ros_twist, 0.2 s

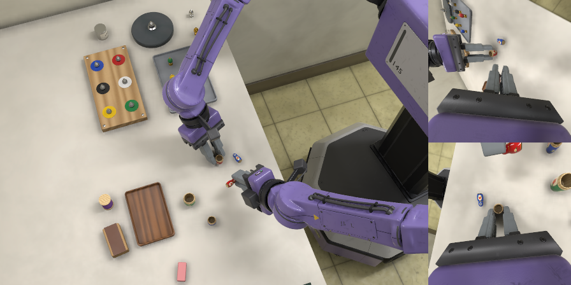R 570 -119 19, -14 43 -89, 95 30 0, 20. L 552 -19 63, 20 -70 -68, -7 68 -73, 9. Camera 774 353 1155, -17 -40 -90, -90 44 -2

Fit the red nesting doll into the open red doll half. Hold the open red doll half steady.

right_twist: {linear: {x: 0.000, y: 0.000, z: 0.000}, angular: {x: 0.00, y: 0.00, z: 0.00}}
right_gripper: {position: 0.016}
left_twist: {linear: {x: -0.003, y: -0.035, z: 0.009}, angular: {x: -0.82, y: 1.04, z: 0.99}}
left_gripper: {position: 0.007}
